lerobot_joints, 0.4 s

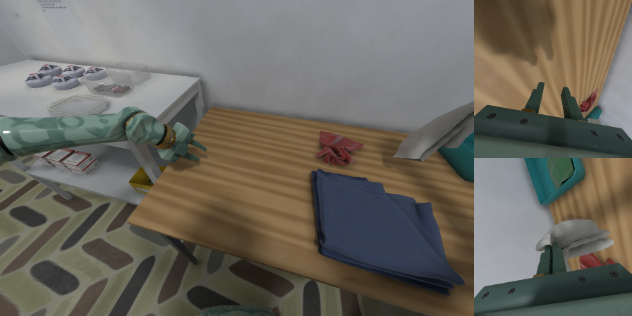R joints 93 81 -55 90 -153 97 93, 562 -625 1074, 57 -44 -70, -65 29 -70, 2. L joints 107 47 -108 102 -98 42 80, 589 133 861, 33 -53 -78, 51 -60 62, 34. Torso joints 220. Base. Head 0 47. Camera 199 0 1253, 68 0 -73, 0 -100 0
{"right_j1.pos": 93.4, "right_j2.pos": 80.7, "right_j3.pos": -55.4, "right_j4.pos": 90.4, "right_j5.pos": -152.8, "right_j6.pos": 97.2, "right_j7.pos": 92.5, "right_grip.pos": 2, "left_j1.pos": 106.8, "left_j2.pos": 47.3, "left_j3.pos": -107.9, "left_j4.pos": 102.1, "left_j5.pos": -97.8, "left_j6.pos": 41.7, "left_j7.pos": 79.7, "left_grip.pos": 31, "t1.pos": 220.1, "forward.pos": 0.0, "left.pos": 0.0, "turn_left.pos": 0.0, "pan.pos": 0.1, "tilt.pos": 46.9}

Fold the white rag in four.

{"right_j1.pos": 88.1, "right_j2.pos": 84.4, "right_j3.pos": -54.1, "right_j4.pos": 86.8, "right_j5.pos": -155.6, "right_j6.pos": 88.1, "right_j7.pos": 110.4, "right_grip.pos": 0, "left_j1.pos": 106.9, "left_j2.pos": 47.3, "left_j3.pos": -108.0, "left_j4.pos": 102.1, "left_j5.pos": -97.8, "left_j6.pos": 41.7, "left_j7.pos": 79.8, "left_grip.pos": 31, "t1.pos": 220.1, "forward.pos": 0.0, "left.pos": 0.1, "turn_left.pos": 0.0, "pan.pos": 0.1, "tilt.pos": 46.9}
